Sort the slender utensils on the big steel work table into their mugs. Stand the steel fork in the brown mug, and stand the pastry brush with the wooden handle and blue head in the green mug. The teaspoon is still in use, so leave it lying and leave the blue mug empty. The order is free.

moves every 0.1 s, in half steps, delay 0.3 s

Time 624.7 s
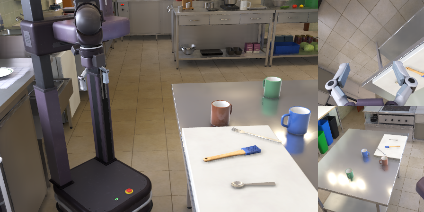C524 R451582481500600500569500573070e447533506

hold
R515500505
R537500510500498500460
R566500518500498500460
R591500527500498500461
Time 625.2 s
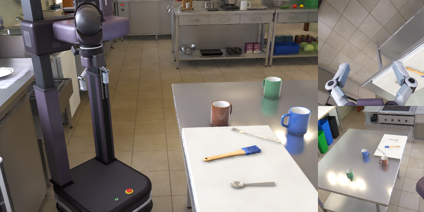C524 R451582481500600500569500573070e447533506

R606500532500496500500
R610500533500496500500
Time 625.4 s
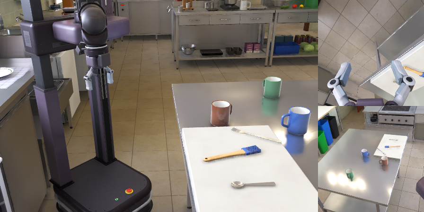C524 R457582483500600500568500573062e450533507

R611500531500496500500
R609500531
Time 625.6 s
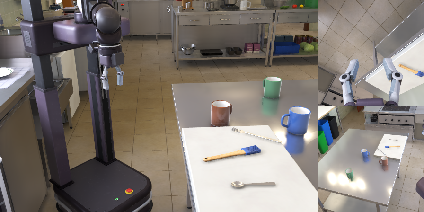C524 R467582486500600500568500574037e458533510

R609500531501496498500
R609500531501496498500
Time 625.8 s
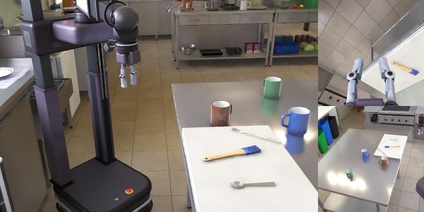C524 R479582489500600500566501575027e469533513

R606500532
R608500532500496500500
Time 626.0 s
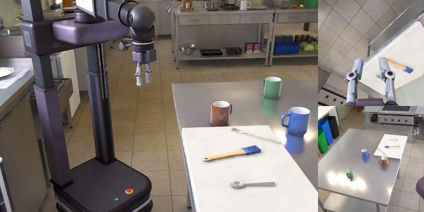C524 R491582493499600500566501575027e479533515

R609500531
R609500531501496498500
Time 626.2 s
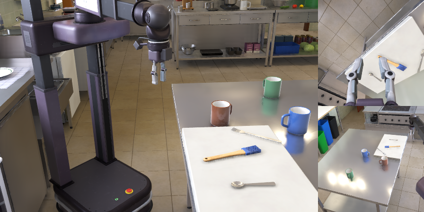C524 R503582496500600500565500576027e489533518

R607500530501496498500
R606500532
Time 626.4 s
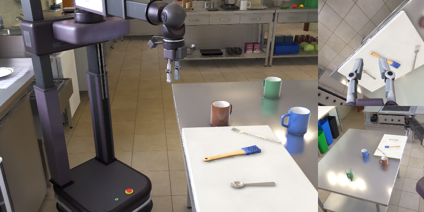C524 R515582500499600500563501577027e500533521

R608500532500496500500
R609500531
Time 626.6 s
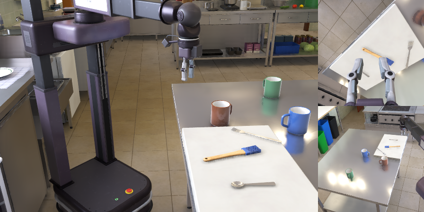C524 R527582503500600500562500578027e510533523

R609500531501496498500
R609500531501496498500
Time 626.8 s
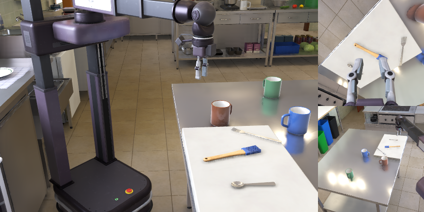C524 R539582506500600500562500579027e521533526

R608500532
R608500532500496500500
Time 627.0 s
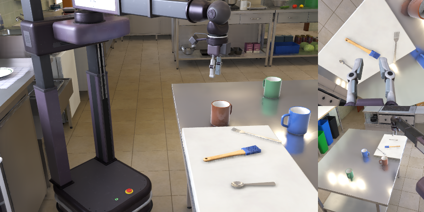C524 R551582510499600500560500580027e532533529

R597500528
R582500523
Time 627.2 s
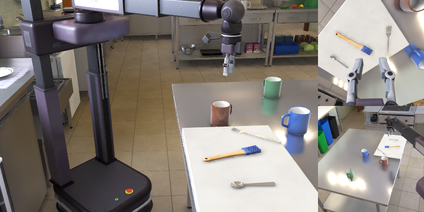C524 R563582513500600500559500581027e543533531

R562500518501498498500
R543500512
